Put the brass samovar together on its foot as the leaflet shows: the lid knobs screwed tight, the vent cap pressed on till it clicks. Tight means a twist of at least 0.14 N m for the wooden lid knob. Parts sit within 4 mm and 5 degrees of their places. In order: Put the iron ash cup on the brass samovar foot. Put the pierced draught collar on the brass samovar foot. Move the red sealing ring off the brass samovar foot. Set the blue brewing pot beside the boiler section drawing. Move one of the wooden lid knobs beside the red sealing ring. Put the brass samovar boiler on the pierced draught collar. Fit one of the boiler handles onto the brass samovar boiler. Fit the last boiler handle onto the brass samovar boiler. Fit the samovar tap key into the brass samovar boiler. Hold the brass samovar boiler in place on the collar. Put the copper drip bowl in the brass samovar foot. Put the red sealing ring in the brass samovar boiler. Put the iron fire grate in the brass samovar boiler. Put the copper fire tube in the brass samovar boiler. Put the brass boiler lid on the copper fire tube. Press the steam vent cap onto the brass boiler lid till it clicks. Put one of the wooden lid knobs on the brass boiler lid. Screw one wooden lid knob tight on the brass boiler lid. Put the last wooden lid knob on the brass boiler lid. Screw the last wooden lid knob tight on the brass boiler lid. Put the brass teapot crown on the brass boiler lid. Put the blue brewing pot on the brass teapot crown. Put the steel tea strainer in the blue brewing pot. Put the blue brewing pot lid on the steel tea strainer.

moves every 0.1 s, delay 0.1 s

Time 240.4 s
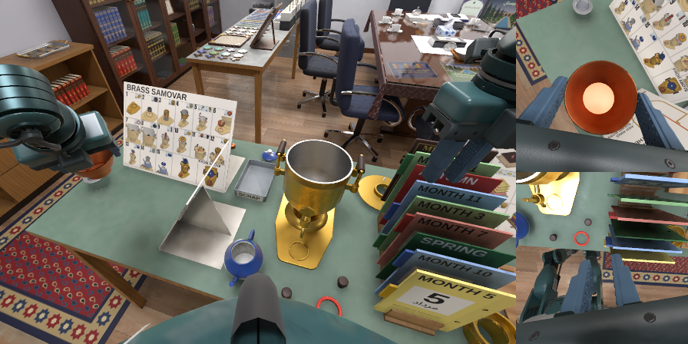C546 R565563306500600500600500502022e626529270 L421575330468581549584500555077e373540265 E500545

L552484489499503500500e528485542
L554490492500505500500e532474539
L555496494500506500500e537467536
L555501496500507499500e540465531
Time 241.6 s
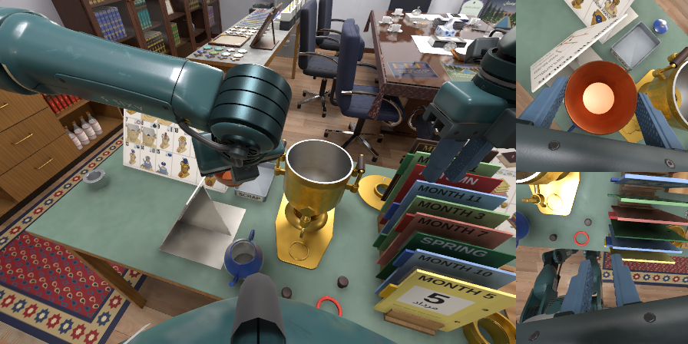C546 R565563306500600500600500502022e626529270 L491576323479582554594500535077e430519305 E500545

L504545491500489499500e525511506
L486548491500485499500e511512504
L476548491500483499500e501522505
L474548492499483500500e497528505
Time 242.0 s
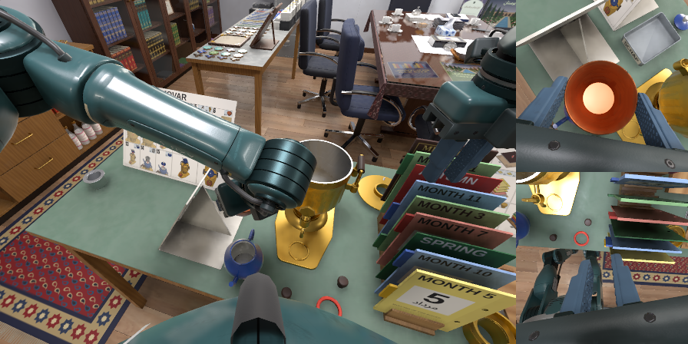C546 R565563306500600500600500502022e626529270 L490593320471582550586500551077e437523308 E500545

L475545492499484500500
L478539493500485500500
L485528494500489500500
L491518496500494500500
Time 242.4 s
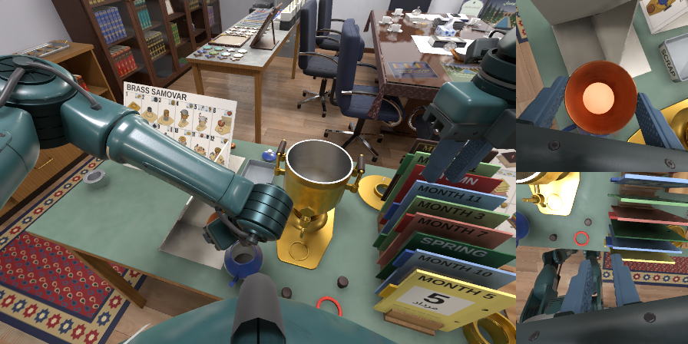C546 R565563306500600500600500502022e626529270 L480612317460582542572500569077e435535309 E500545

L496508499
L498502500500499500500
hold
hold
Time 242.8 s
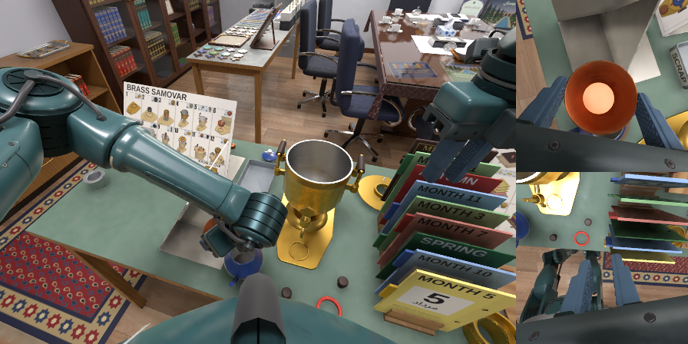C546 R565563306500600500600500502022e626529270 L478615316459582540569500572077e435539309 E500545

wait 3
L500499499
hold
L500499500
hold
hold
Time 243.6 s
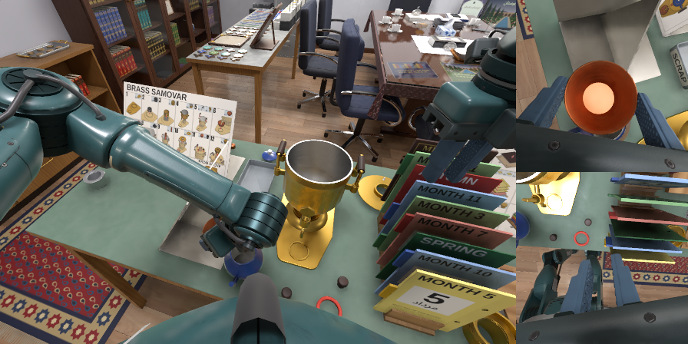C546 R565563306500600500600500502022e626529270 L478615316459582540569500572077e435538309 E500545

B498498497
B493492488
B485485475
B477478463
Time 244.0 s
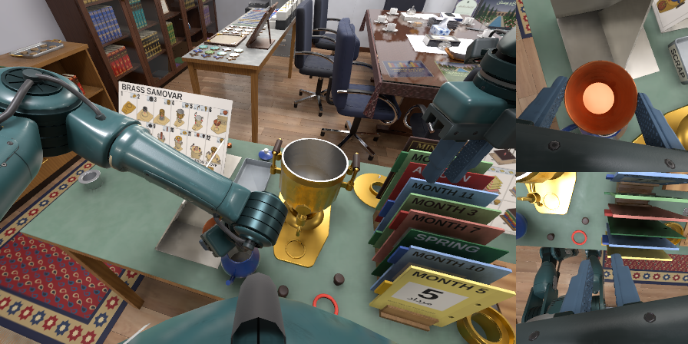C546 R565563306501600500600499502022e626529271 L478615316459582540569500572077e434538309 E500545

B471473454
B468470449
B467469447
B468471449
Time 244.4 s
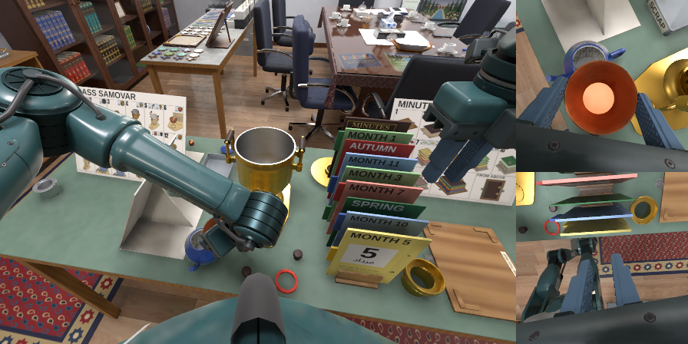C546 R565563306500600500600500502022e623529274 L478615316459582540569500572077e431538309 E500545

B472474455
B478479464
B485486476
B493493488
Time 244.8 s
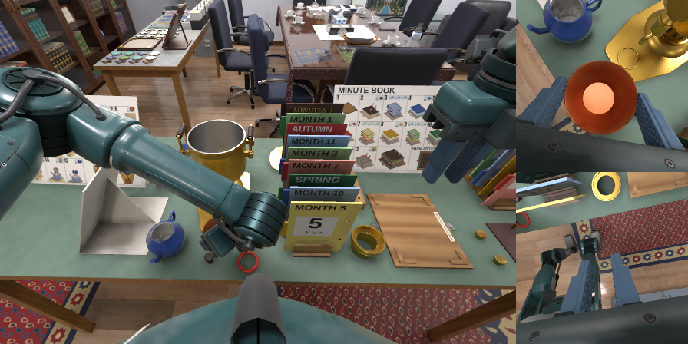C546 R565563306500600500600500502022e624529272 L478614316459582540569500572077e433538310 E500545

hold
hold
hold
hold
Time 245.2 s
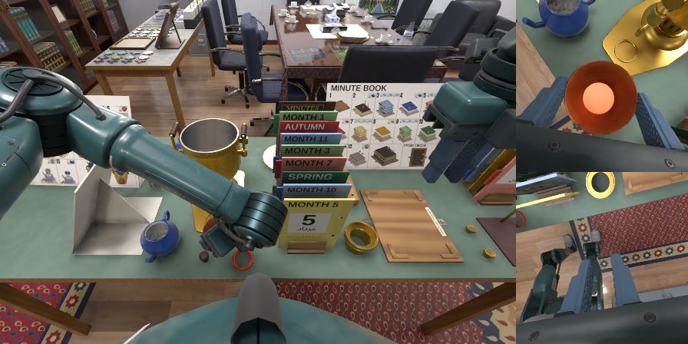C546 R565563306500600500600500502022e627529269 L478615316459582540569500572077e435538309 E500545

hold
hold
hold
L500504504
L500510508
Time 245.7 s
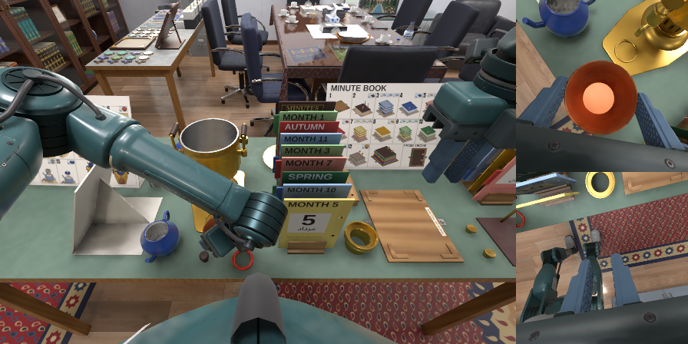C546 R565563306500600500600500502022e626529270 L478615316459582540569500572077e435539309 E500545

L500520516
L500529523
L500535528
L499537530
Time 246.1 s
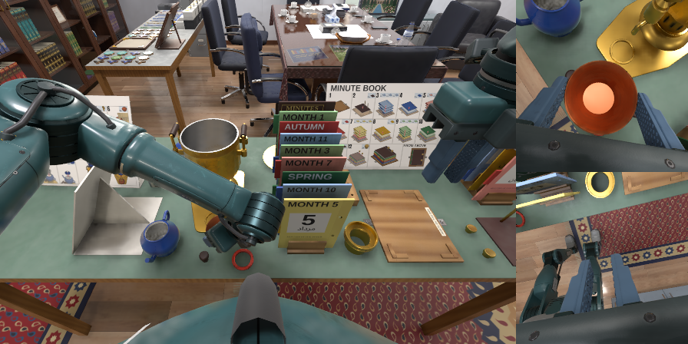C546 R565563306500600500600500502022e626529270 L478623322458582540569500572077e435543309 E500545

L498536530
L496532529
L492520524
L488509519
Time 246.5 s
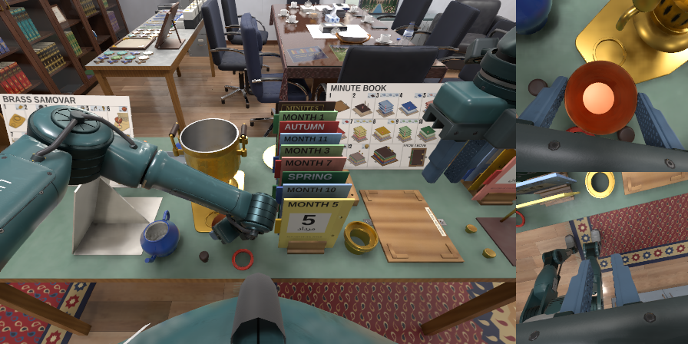C546 R565563306500600500600500502022e626529270 L477638335458582539569500572077e438551309 E500545

L485503516
L485502515
L485502516
L485502515
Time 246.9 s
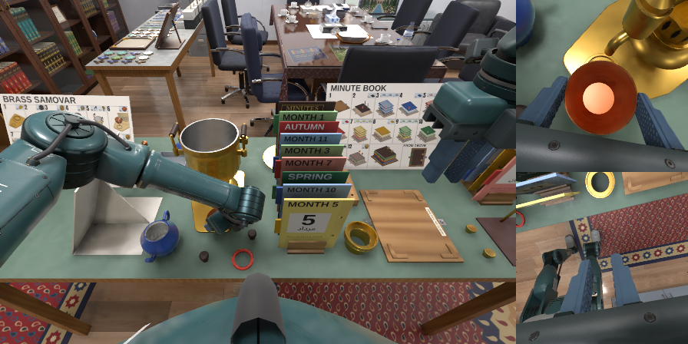C546 R565563306500600500600500502022e626529270 L470641343459582540569500572077e433552308 E500545

L487501512
L490501510
hold
L498500502
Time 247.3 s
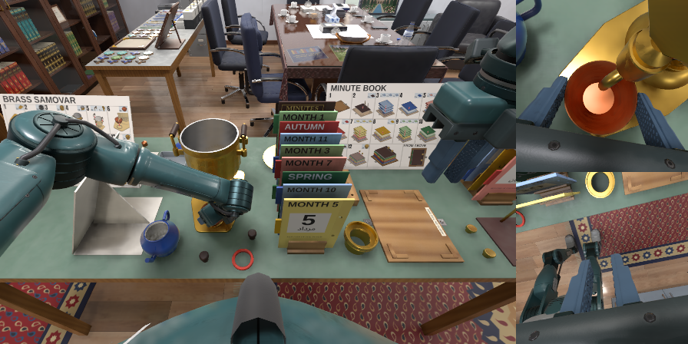C546 R565563306500600500600500502022e626529270 L465642348459582540569500572077e431552308 E500545

hold
hold
hold
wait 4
L500501499502500502500
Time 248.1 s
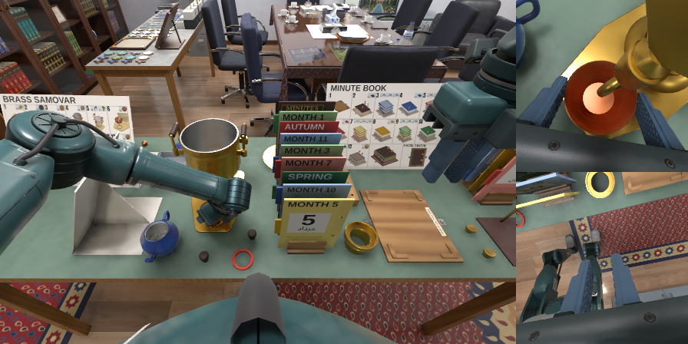C546 R565563306500600500600500502022e626529270 L465642348459582540569500572077e431552308 E500545

L500502499504500504500
L501503498507500507500
L501504498509500509500
L501503498508500508500
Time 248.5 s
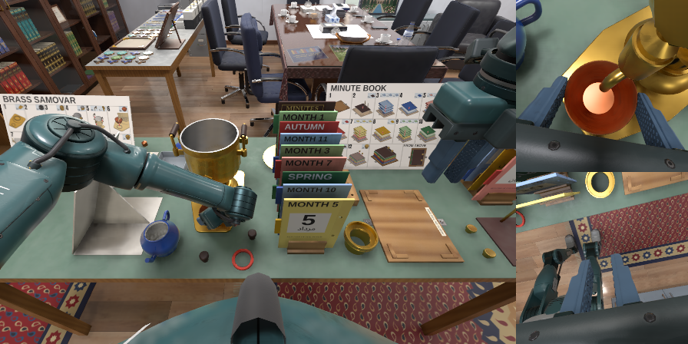C546 R565563306500600500600500502022e626529270 L465643348453575546569500572077e434553308 E500545

L501502499506500505500
L501501499
L501501498501500501500
L502500497
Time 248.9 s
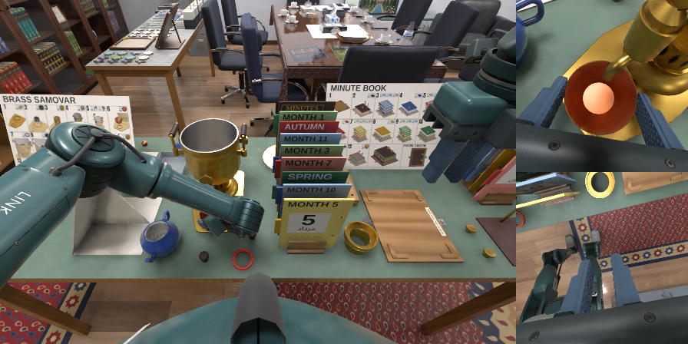C546 R565563306500600500600500502022e626529270 L465644347448569551569499572077e439556308 E500545

L503500497
L503500497
L503500497
L502502498
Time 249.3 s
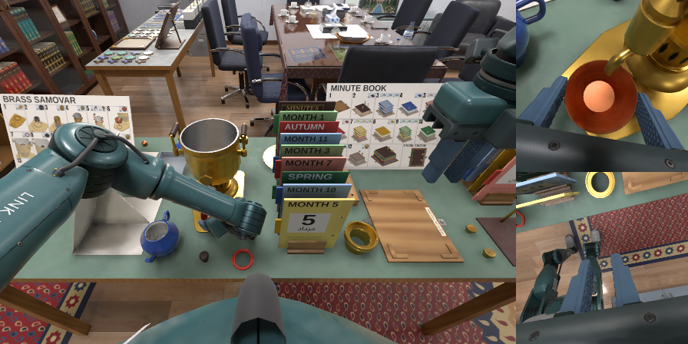C546 R565563306500600500600500502022e626529270 L466644346448568551569499572077e440556308 E500545

L501504500
L499505501
L498505502
L497505502
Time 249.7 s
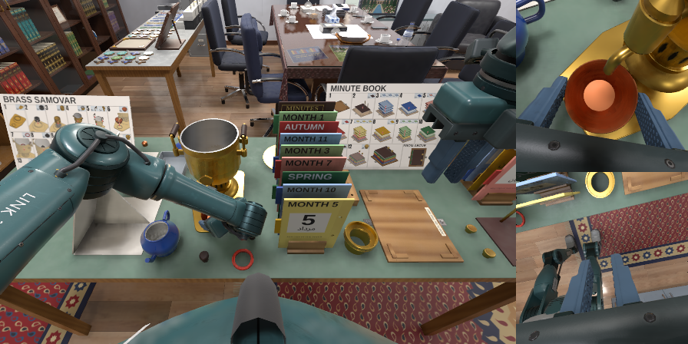C546 R565563306500600500600500502022e626529270 L466644347447568551569499572077e440557308 E500545

L497505502
L497505502
L497505501
L498505500
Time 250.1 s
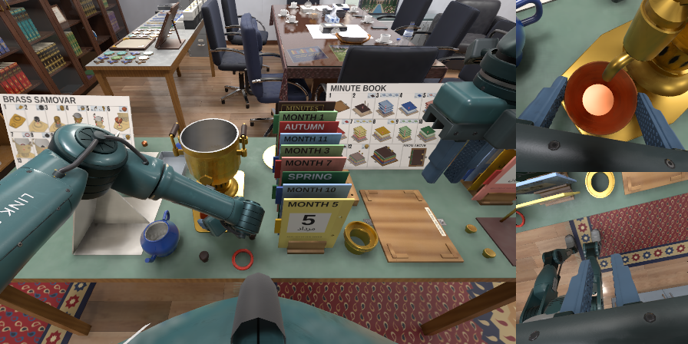C546 R565563306500600500600500502022e626529270 L465645348448568551569499572077e440557308 E500545

L498504500
L499503500
hold
hold
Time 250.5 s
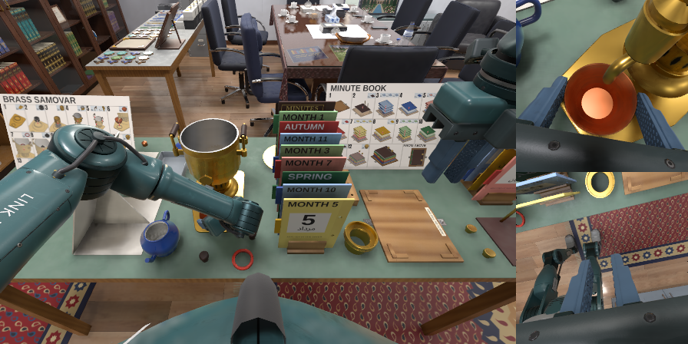C546 R565563306500600500600500502022e626529270 L464645348448568551569499572077e439557308 E500545

L499503499499500500514
hold
hold
L500500501
hold
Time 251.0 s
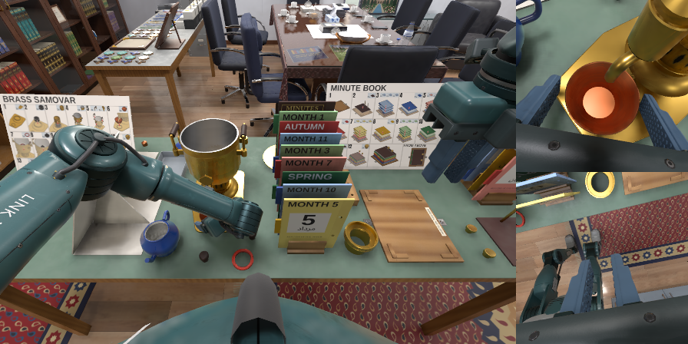C546 R565563306500600500600500502022e626529270 L464646348448569551569500572091e439557308 E500545

hold
hold
L504496496
L508492491
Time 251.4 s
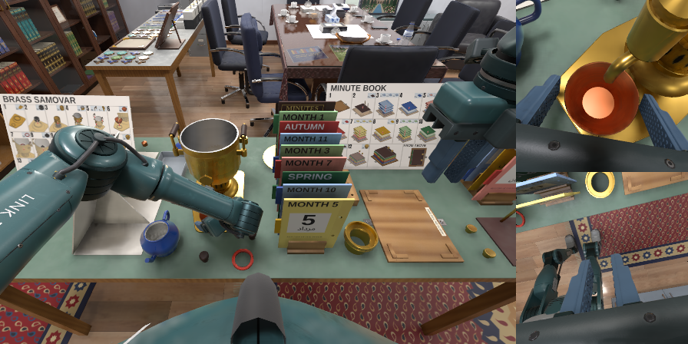C546 R565563306500600500600500502022e626529270 L465645347448569551569500572091e440557308 E500545

L515486485
L520481480499500499503
L522479477496500496500
L520480478492500493493
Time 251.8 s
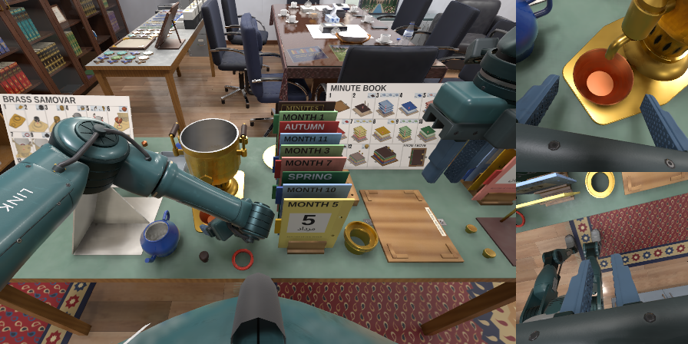C546 R565563306500600500600500502022e626529270 L471639341449570550570499572094e441554308 E500545

L515482481489500490500
L511486484487500488494
L509490487487500487500
L508493488487500487500
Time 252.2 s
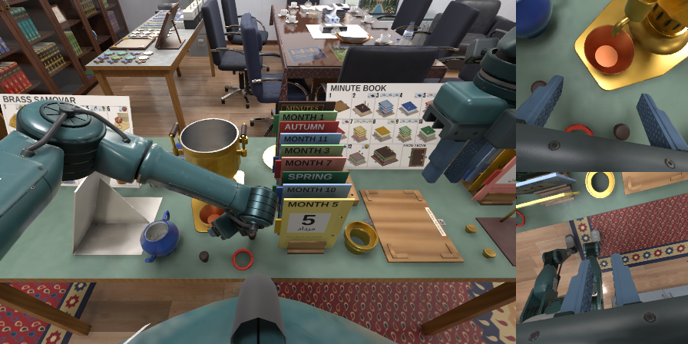C546 R565563306500600500600500502022e626529270 L478632333461584538570500572085e436548309 E500545

L508496488486500486500
L508500488486500486496
L508504488486500487500
L508507488486500487500
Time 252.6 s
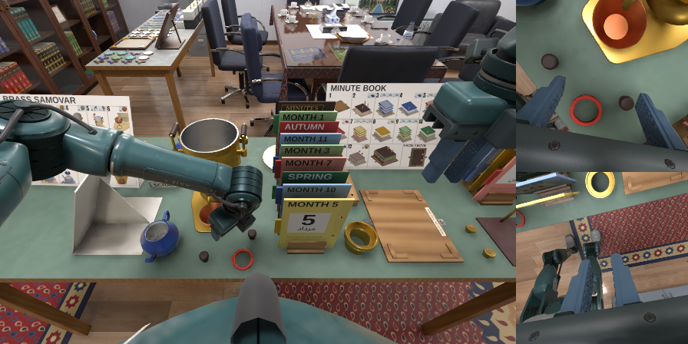C546 R565563306500600500600500502022e626529270 L481631328480596520570500572081e426547307 E500545

L508510488487500487500
L508514488487500487496
L509515488487500487500
L508514489487500487500
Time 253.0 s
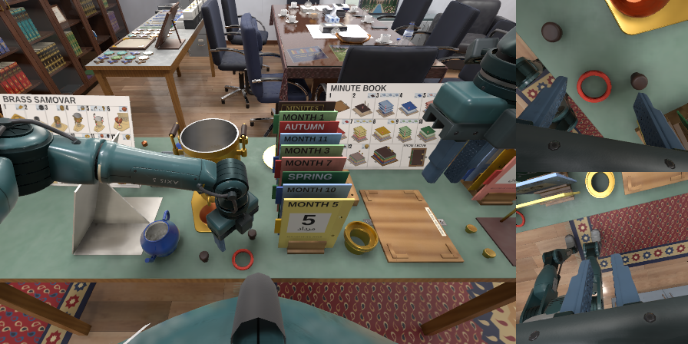C546 R565563306500600500600500502022e626529270 L485635323499600501570500572077e419552305 E500545

L507511491490500489500
L504508494493499492500
L502504496
L500502499499500499503
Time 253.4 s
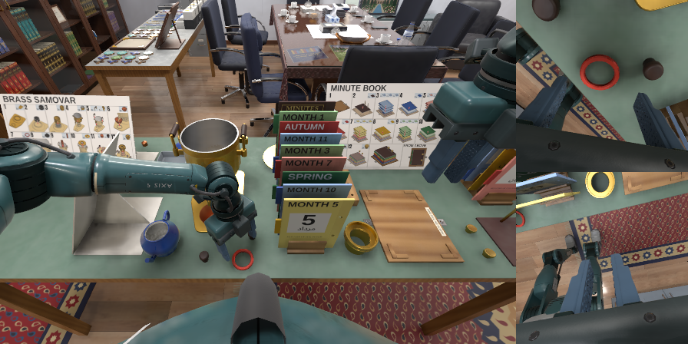C546 R565563306500600500600500502022e626529270 L488640320514598488569499572077e415558302 E500545

hold
L500500500
L500500500500500500496
hold
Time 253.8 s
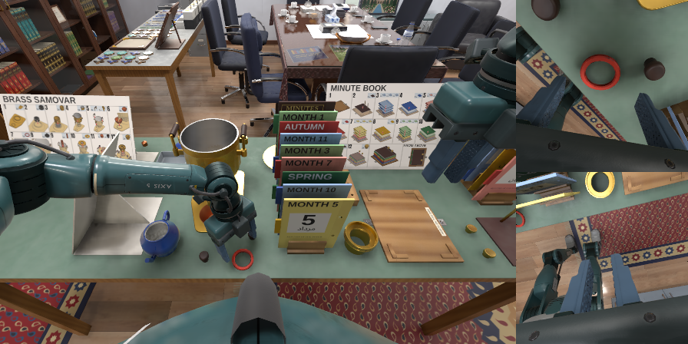C546 R565563306500600500600500502022e626529270 L488640319514598487569499572080e415559302 E500545

L500500500
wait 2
L500504499
L500509498
L501516496499500501500
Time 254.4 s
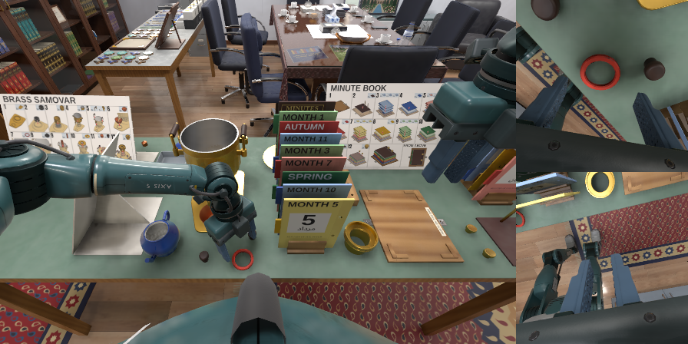C546 R565563306500600500600500502022e626529270 L488641319514598487569499572076e415560302 E500545

L501521496
L502523497
L502520497
L502515498
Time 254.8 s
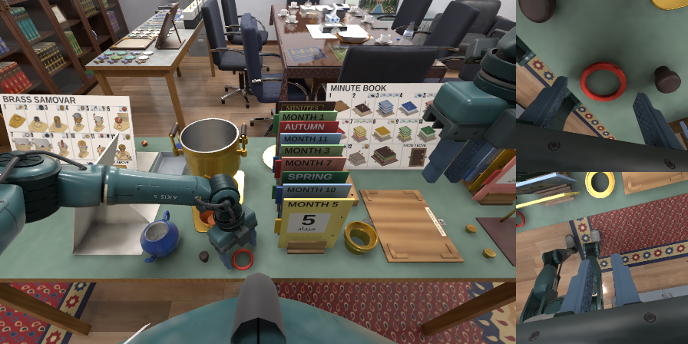C546 R565563306500600500600500502022e626529270 L488650318513598486569501572076e418565301 E500545

L501510498
L501505499
hold
L500500500
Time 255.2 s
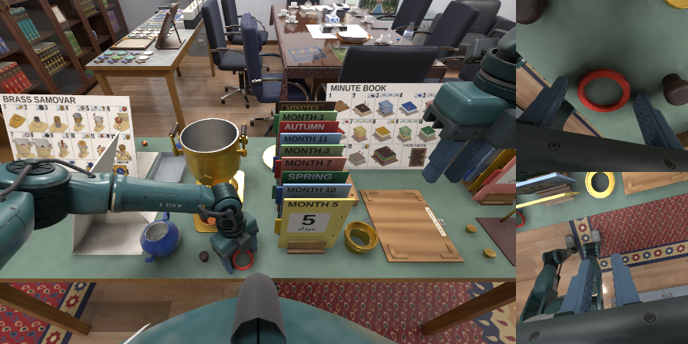C546 R565563306500600500600500502022e626529270 L489653317513598487569501572076e419566301 E500545

hold
L500500500500500500460
L500500500500500500460
L500500500500500500460
L500500500500500500460
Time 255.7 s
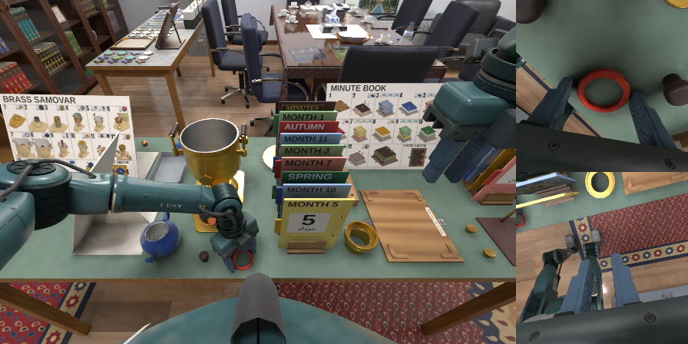C546 R565563306500600500600500502022e626529270 L489653317513598487569501572062e419566301 E500545

L500500500500500500460
L500500500500500500490
L500499500500500500490
L500496500500500500490
L500491500
